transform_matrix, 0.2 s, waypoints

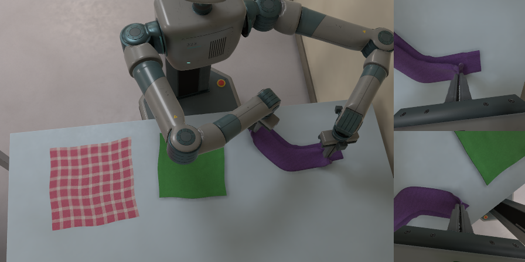R 408 131 859, 0 0 -100, -87 -50 0, 3. L 587 367 859, 14 -2 -99, 12 99 -1, 4. Base. Camera 889 -307 2430, -32 13 -94, 29 96 3
right matrix: 0.496 -0.868 0.001 0.408 -0.868 -0.496 -0.001 0.131 0.002 0.000 -1.000 0.859; gripper: 0.003
left matrix: -0.982 0.124 0.139 0.587 0.122 0.992 -0.024 0.367 -0.141 -0.006 -0.990 0.859; gripper: 0.004
base: 0.000 0.000 0.000

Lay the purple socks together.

right matrix: 0.497 -0.868 -0.001 0.389 -0.868 -0.497 0.001 0.143 -0.002 0.000 -1.000 0.834; gripper: 0.006
left matrix: -0.983 0.125 0.136 0.565 0.122 0.992 -0.024 0.380 -0.138 -0.007 -0.990 0.834; gripper: 0.003
